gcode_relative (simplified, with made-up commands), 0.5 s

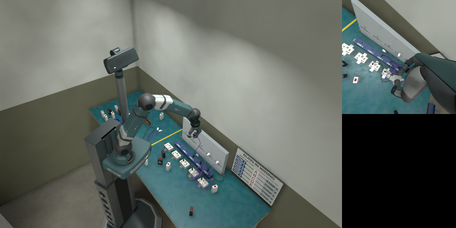R 336 390 384, -22 -43 -87, 44 76 -48, 4, tips 17 33 107, 20 59 109, 6 45 63. Base. Camera 838 -699 1617, -40 65 -65, 84 53 1

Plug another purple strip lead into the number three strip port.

G91 G1 X0.3 Y-1.0 Z42.6 A7.1 B0.2 C-17.3 S0.0
